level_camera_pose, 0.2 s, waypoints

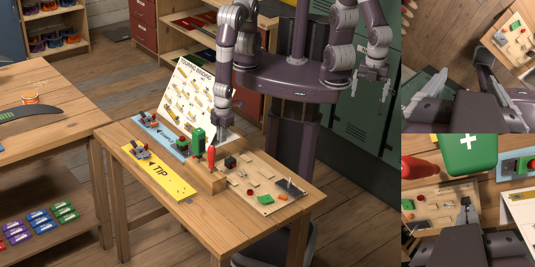R 89 1195 1793, 0 100 -1, -59 1 81, 8. L 599 917 1652, 0 100 0, -92 0 39, 94. Base. Camera 1346, 0 55 84, 100 0 0
R522799698500600499441501581008 L650729663500600500408500539094 B500500500

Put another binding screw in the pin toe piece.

R502791708500600500442500581000 B501500500
